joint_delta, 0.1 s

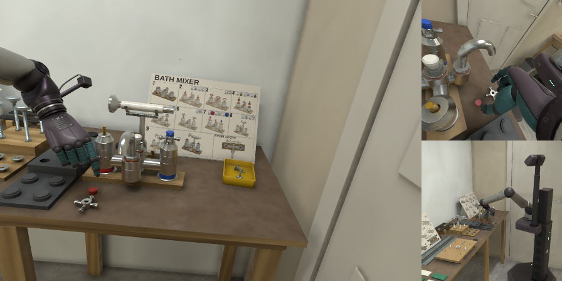R joints -70 54 -59 90 7 77 136, 486 127 91, 22 -15 -96, -45 -89 4, 42, tips 16 8 124, 15 85 126, 7 43 74, -10 40 66, -22 39 60. Torso joints 605. Base. Camera 35 -284 407, 90 23 -36, 29 -95 12

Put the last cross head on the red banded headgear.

R479514511572536467548499t500500500i500501500m500500500r500500500l500500499 B500500500
